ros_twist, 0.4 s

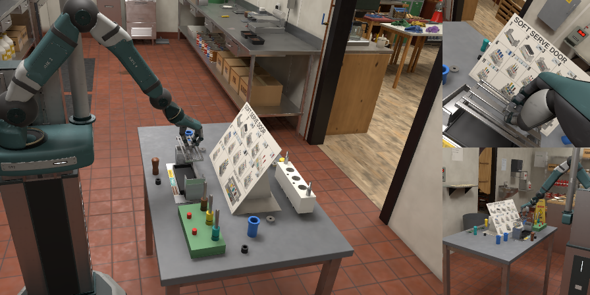R -7 554 1024, -11 2 -99, 6 100 2, 8, tips 15 33 125, 21 55 126, 4 57 125. Base. Camera 1214 236 1714, -82 30 -49, 30 95 7

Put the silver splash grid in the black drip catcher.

twist: {linear: {x: 0.011, y: -0.023, z: -0.213}, angular: {x: 0.00, y: 0.02, z: -0.04}}
gripper: {position: 0.000}
thumb: {thumb_x: 0.000, thumb_y: 0.000, thumb_z: 0.000}
index: {index_x: 0.000, index_y: 0.000, index_z: 0.000}
middle: {middle_x: 0.000, middle_y: 0.000, middle_z: 0.000}
cmd_vel: {linear: {x: 0.000, y: 0.000}, angular: {z: 0.000}}
